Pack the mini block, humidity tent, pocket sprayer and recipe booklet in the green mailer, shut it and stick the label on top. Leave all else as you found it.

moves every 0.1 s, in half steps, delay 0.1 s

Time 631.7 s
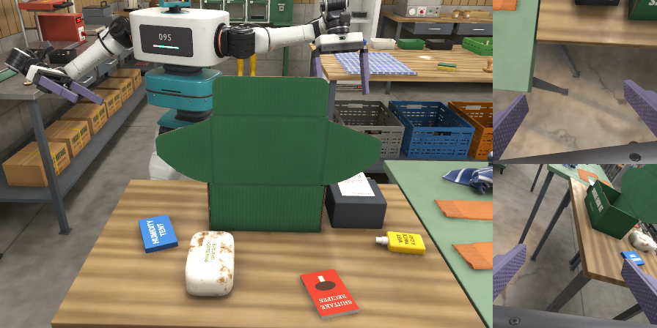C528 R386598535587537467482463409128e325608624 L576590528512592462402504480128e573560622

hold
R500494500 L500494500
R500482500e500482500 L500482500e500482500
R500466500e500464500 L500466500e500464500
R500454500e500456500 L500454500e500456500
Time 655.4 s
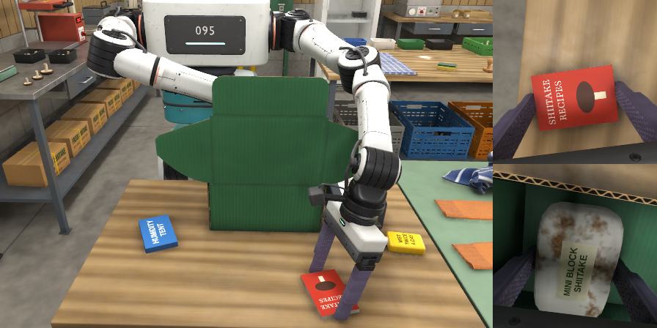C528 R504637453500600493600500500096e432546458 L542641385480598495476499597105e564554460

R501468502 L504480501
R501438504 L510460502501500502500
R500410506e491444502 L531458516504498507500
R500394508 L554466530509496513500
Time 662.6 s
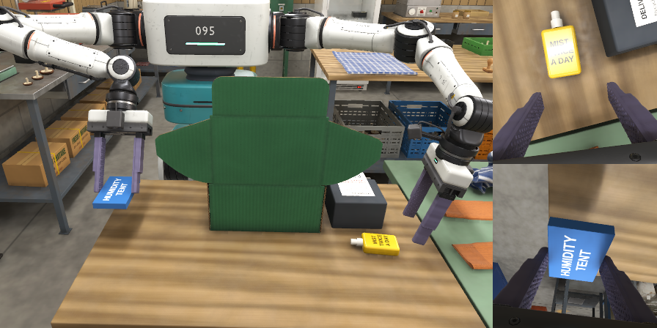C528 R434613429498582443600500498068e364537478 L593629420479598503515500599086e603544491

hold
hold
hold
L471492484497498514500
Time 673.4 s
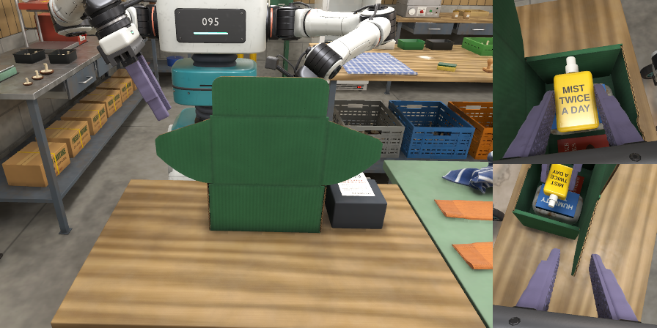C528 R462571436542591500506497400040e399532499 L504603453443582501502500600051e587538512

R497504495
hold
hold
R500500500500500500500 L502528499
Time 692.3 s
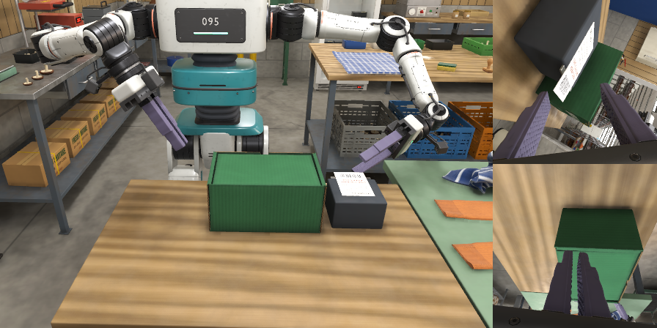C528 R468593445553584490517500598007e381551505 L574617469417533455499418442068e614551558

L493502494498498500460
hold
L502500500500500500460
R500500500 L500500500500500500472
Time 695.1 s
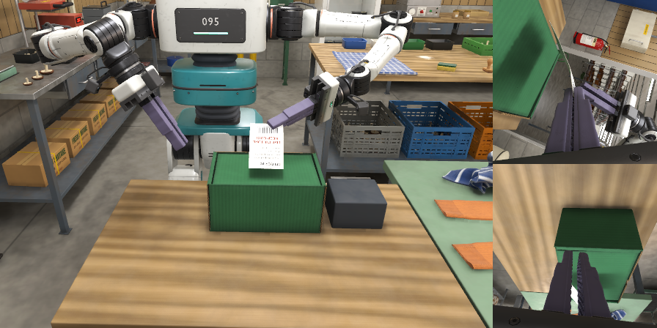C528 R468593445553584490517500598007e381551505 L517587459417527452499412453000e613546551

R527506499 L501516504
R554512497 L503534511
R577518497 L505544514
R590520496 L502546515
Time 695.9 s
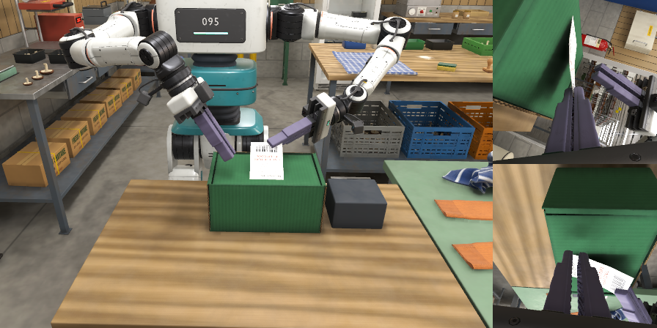C528 R497599444553584491517500599007e401552498 L518601464417527451499412453000e613551552

R585520497498500500500 L500520508
R573518496 L499506504
R549520496498500500500 L500502502
R525524500
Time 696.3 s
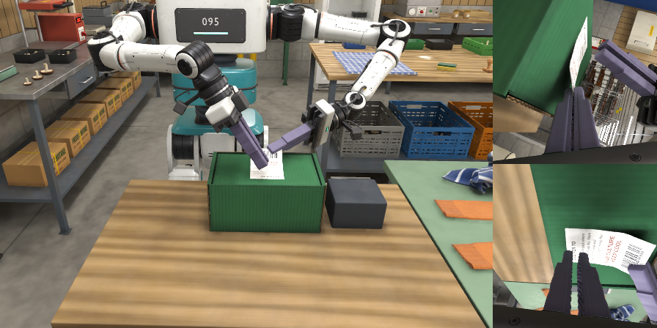C528 R515603443554584492516500599007e419553496 L518605465417527451499412453000e613552552

R511526499
R508526500 L500498502500500498510
R506516501 L500498502500500500509
R502508500
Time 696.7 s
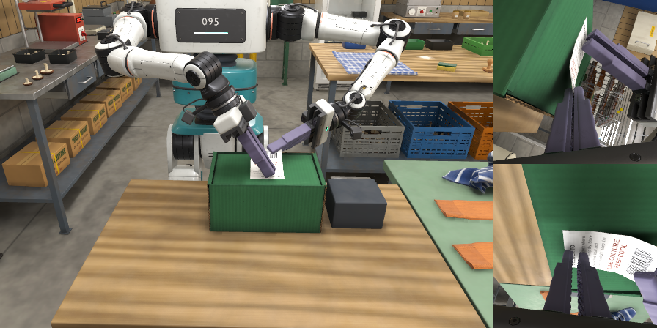C528 R518608443554584491516500599007e423555497 L518605465417527451499412453000e613552552

hold
hold
hold
hold
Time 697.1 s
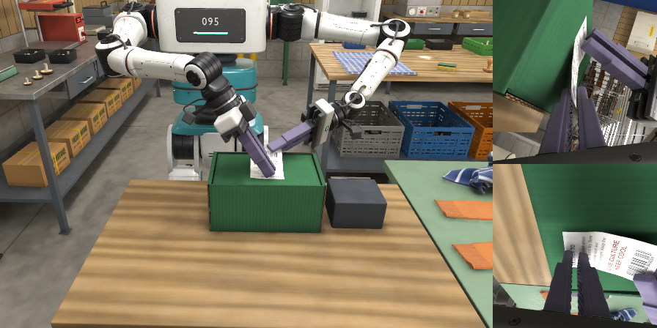C528 R518608443554584491516500599007e423556497 L518605465417527451499412453008e613552552

hold
L502500500
L501492511
L502484523
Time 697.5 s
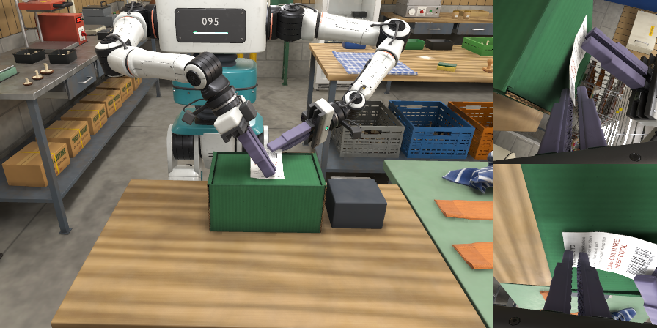C528 R518608443554584491516500599007e423556497 L518605466417527451499412453008e613552552

L508478527
L518474525500500500540
L540466512500500500540
R500504500 L566460500501500502540
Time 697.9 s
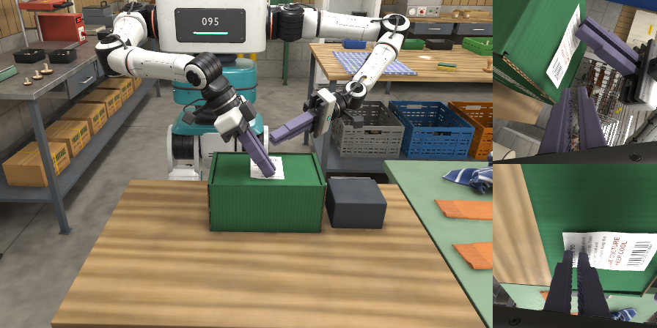C528 R518608443554584491516500599007e423556497 L521599472417527451499412453008e615550560

R499492504 L587458491501500502540
R499480510 L598456488500502502540
R500480533 L599462484498502500527
R501494552 L595470483499500498500
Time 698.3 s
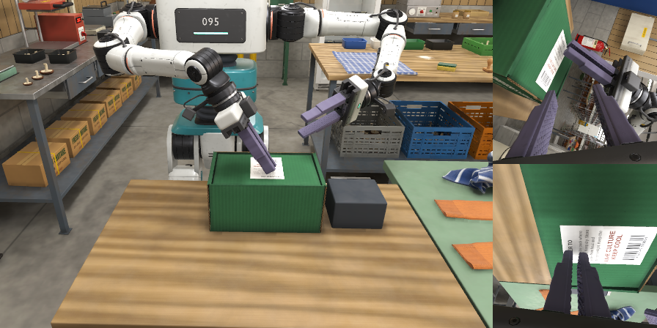C528 R518606445554584491516500599007e422555496 L540590470417526451500412453048e616547570

R500510541 L576482486
R501518521 L552490489
R500520508 L527498492
R501516504
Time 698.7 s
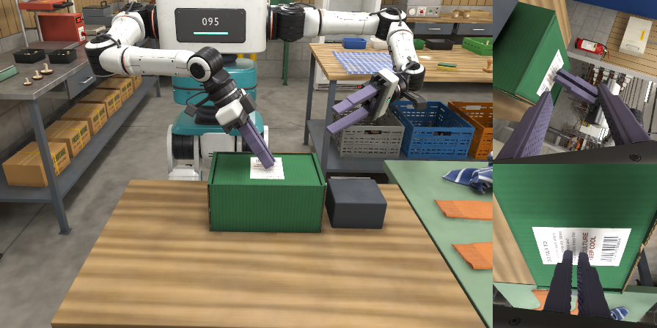C528 R518608453554584491516500599007e417555496 L555586467417527451499412453060e616546572

R500508500 L500500500
R500506500
R501492504
R501480513
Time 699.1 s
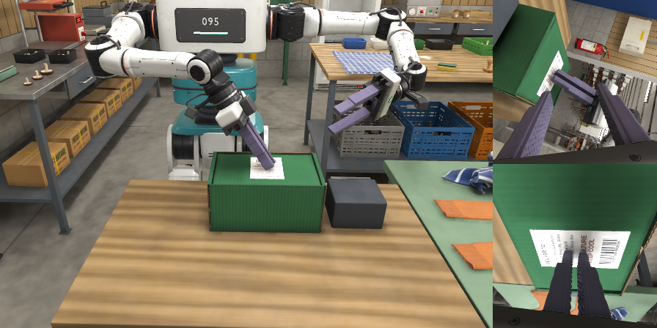C528 R518609453554584491516500599007e416556497 L555586467417527451499412453060e616546572

R500480533
R499494551
R500510541
R501518521
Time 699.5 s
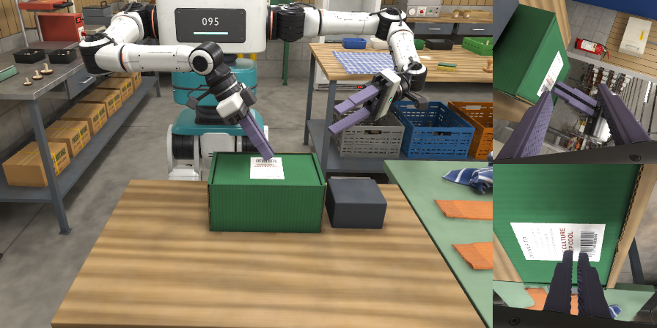C528 R518606461554584491516501599007e413555497 L555586467417527451499412453060e616546572

R500520506
R501516502
hold
R500504500
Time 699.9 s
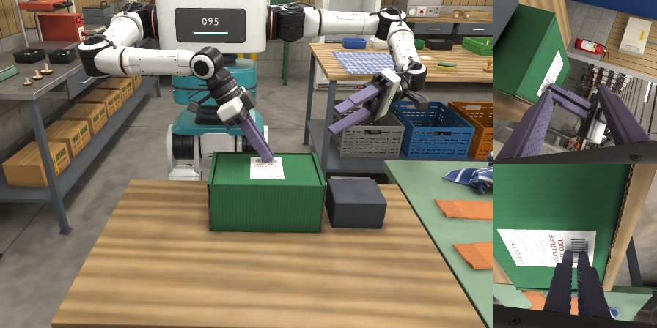C528 R518609462554584491516501599008e412556497 L555586467417527451499412453060e616546572

R494484500
R485462500
R473452499
R458458502500500500540
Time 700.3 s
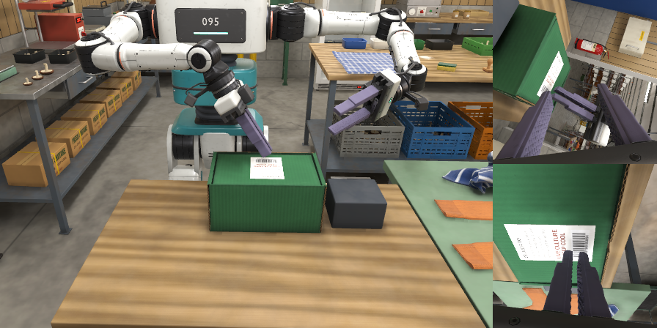C528 R516604462554584491516500599007e411555497 L555586467417527451499412453060e616546572

R438458501502500500540
R419454500502500500540
R411452502500500500540
R413454503500498500525
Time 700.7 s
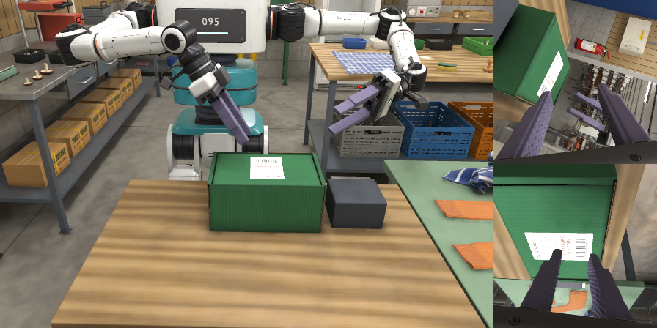C528 R501594463554584491516500599045e399550498 L555586467417527451499412453060e616546572

R429460503
R450472502
R475486502
hold
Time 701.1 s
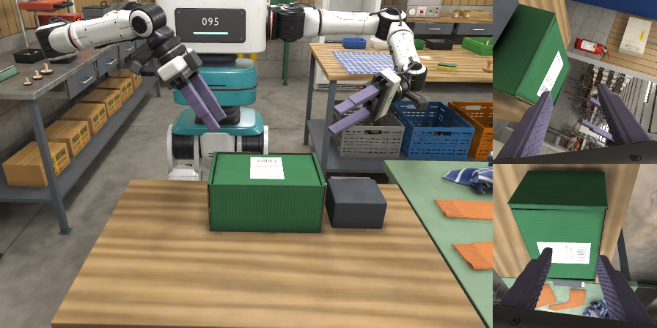C528 R487586463554584491516500599060e386548502 L555586467417527451499412453060e616546572

R500500500
hold
hold
hold
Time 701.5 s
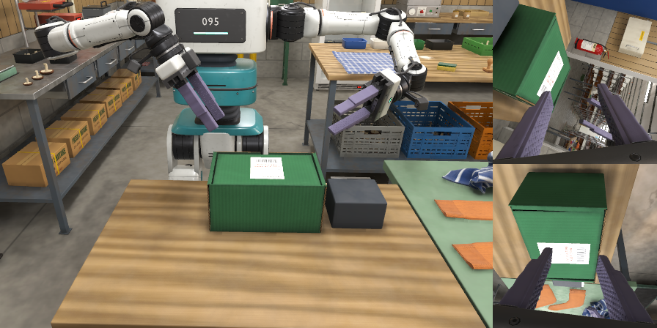C528 R487586463554584492516500599060e386547503 L555586467417527451499412453060e616546572

hold
hold
hold
hold
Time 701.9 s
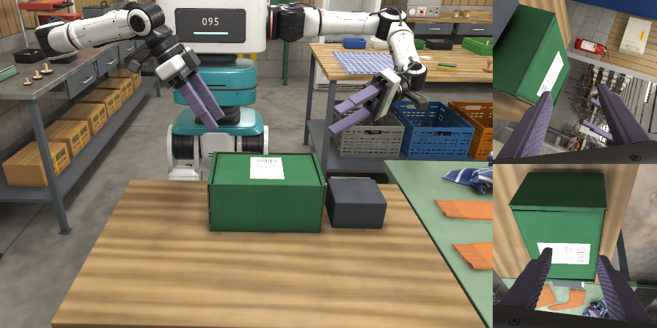C528 R487586463554584492516500599060e386547503 L555586467417527451499412453060e616546572

done
